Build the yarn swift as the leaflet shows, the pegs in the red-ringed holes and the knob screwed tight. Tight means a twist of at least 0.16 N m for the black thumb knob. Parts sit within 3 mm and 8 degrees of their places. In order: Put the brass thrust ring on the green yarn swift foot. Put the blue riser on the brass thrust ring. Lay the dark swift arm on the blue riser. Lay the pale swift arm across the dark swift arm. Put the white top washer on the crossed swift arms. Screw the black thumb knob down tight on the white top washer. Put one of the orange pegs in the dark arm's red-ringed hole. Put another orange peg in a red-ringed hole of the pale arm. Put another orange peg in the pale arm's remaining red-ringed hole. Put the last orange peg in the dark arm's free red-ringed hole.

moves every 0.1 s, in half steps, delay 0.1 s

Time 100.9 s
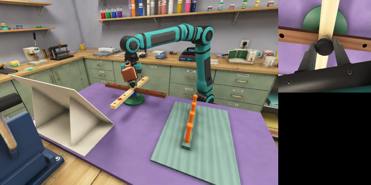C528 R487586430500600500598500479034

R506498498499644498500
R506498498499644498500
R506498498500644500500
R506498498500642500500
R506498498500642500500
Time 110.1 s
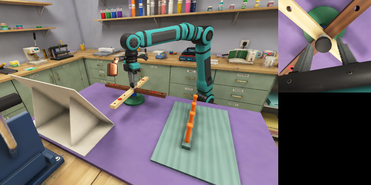C528 R488582429500600500552500414049

R595470454500492500500
R614480445500490500489
R621486441500488500500
R623492441499486498500
R624494438499484498500
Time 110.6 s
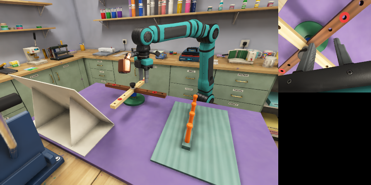C528 R506576420500600500557500418038

R622494439499484498500
R624494438500484500500
R625494440500484500500
R625494440500484500500
R623494441498486499500
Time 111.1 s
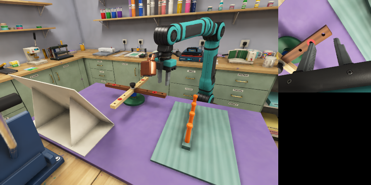C528 R531575407500600501566501425038

R623496441498486499500
R621498441498488499500
R612504446499490498500
R597512452499492498500
R569518465
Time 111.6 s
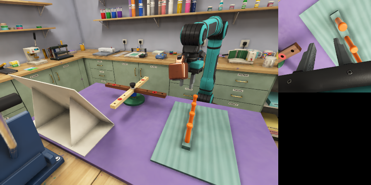C528 R557575395500600500573500432038

R541522481
R517518493
hold
hold
R501500502
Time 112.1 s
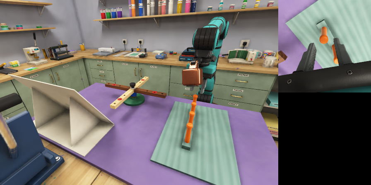C528 R566579390500600500575500433038

hold
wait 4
R499498502
hold
hold
hold
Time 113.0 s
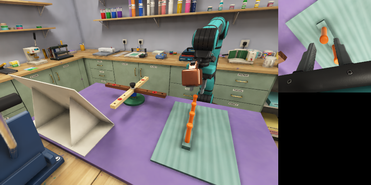C528 R565579390500600500574500433038

R501500502
R501510502
R501524502
R501538502
R502546501
R503542503
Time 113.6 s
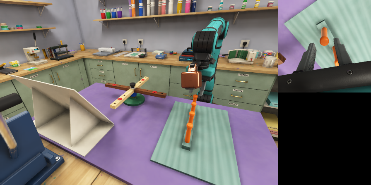C528 R565583390500600500574500433038

R502532501
R501518504
R501506502
hold
hold
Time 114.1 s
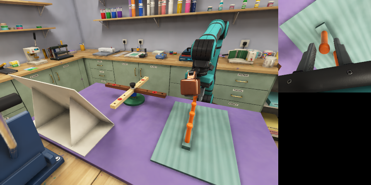C528 R565589390501600500574500433038

R501498502500500500471
hold
hold
hold
R501492502
R501482502
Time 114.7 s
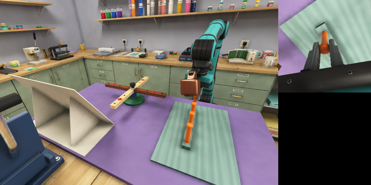C528 R565589390501600500574500433019

R501470502
R502458501
R502452501
R502454501
R501464502
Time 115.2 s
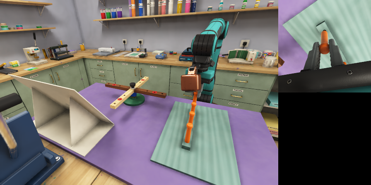C528 R566583390500600500574500433019

R501478502
hold
hold
hold
R492490510
R483484521
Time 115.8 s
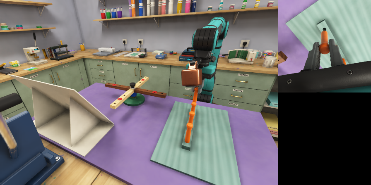C528 R565579390501600500574500433019

R461478548500504500500
R440476572500506500500
R421478593501510502500
R412480604501510502500
R406484607501512502500
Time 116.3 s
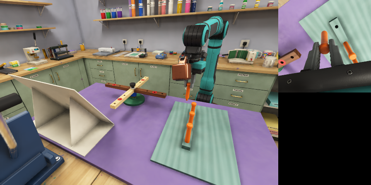C528 R557576400501600500573499431019

R404484608500514500500
R401486605500516500500
R398484601501516502500
R393484595502516501500
R386482586502516501500
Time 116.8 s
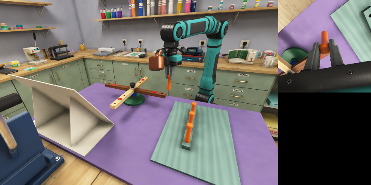C528 R537573422501600499565498424019

R379484575502518501500
R373482567501518502500
R370482557501518502500
R366480548500516500500
R363480536502516499500
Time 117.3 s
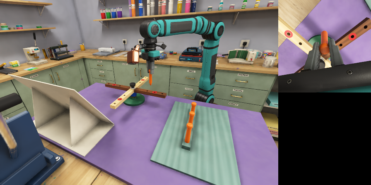C528 R511569438501600499555499417019

R360480527502516499500
R361482520502516501500
R361482514501514502500
R360482512501514502500
R362484511501512502500
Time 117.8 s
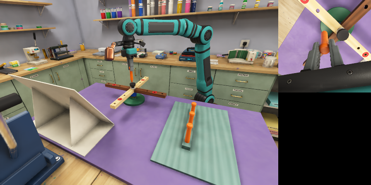C528 R482566444501600499545499411019

R376494510500510500500
R397502509500508500500
R433514505
R466518503
R490514503
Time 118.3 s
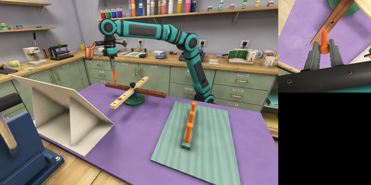C528 R457565446502600499538498408019

hold
hold
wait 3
R504496499
R506496498
hold
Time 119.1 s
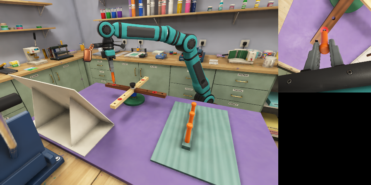C528 R455567446501600499538499408019

hold
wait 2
R502504501
R501512502
R501518502
R502516501
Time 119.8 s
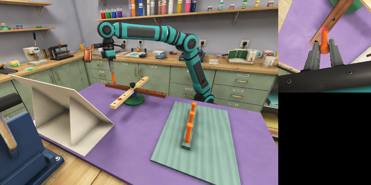C528 R456568446501600499538499408019

R504514501
R504512501
R502514499
R502516499
R502514499
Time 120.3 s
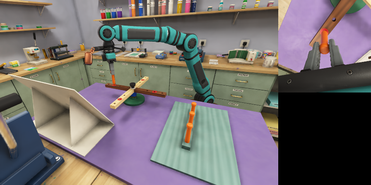C528 R455572446501600499538499408019

R504510501
hold
hold
hold
R502498499500500500515
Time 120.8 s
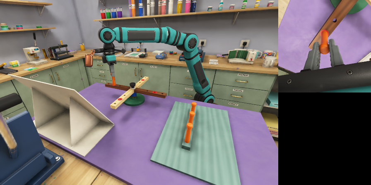C528 R456574446501600499538499408019

hold
hold
R502496501
R502494501
R502482501
R504468501
